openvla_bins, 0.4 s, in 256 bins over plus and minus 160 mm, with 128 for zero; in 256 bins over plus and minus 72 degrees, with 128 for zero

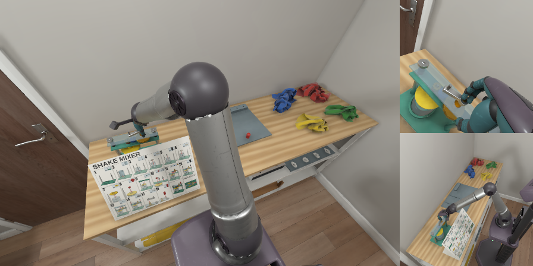R -280 -8 777, -5 64 77, -52 -67 53, 36, tips 15 21 125, 24 72 125, 6 72 125, -10 40 66, -22 39 60. Base. Camera 833, 0 -66 -75

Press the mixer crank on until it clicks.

117 118 141 128 128 128 105 128 128 128 129 127 128 128 129 128 128 128 128 128 128 128 128 128 128
